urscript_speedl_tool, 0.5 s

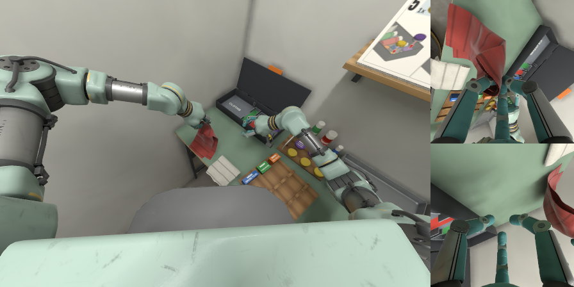R 154 586 472, -55 75 37, -80 -59 0, 32, tips 0 -24 146, 20 12 146, -21 12 147. L -42 496 446, 40 83 38, -29 -28 92, 0, tips 0 6 147, 8 -7 148, -5 -3 147. Base. Head -3 56. Camera 1492, 0 83 55, 100 0 0

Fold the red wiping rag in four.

speedl(in_tool([0.000, 0.000, 0.000, 0.00, 0.00, 0.00]), a=5) # right
rq_move(197) # right
set_thumb([0.000, 0.000, 0.000]) # right
set_index([0.000, 0.000, 0.000]) # right
set_middle([0.000, 0.000, 0.000]) # right
speedl(in_tool([0.026, -0.012, -0.091, 0.17, 0.28, -0.01]), a=5) # left
rq_move(184) # left
set_thumb([0.000, 0.000, 0.000]) # left
set_index([0.000, 0.000, 0.000]) # left
set_middle([0.000, 0.000, 0.000]) # left
set_base([0.000, 0.000, 0.000])
set_head([0.00, 0.00])
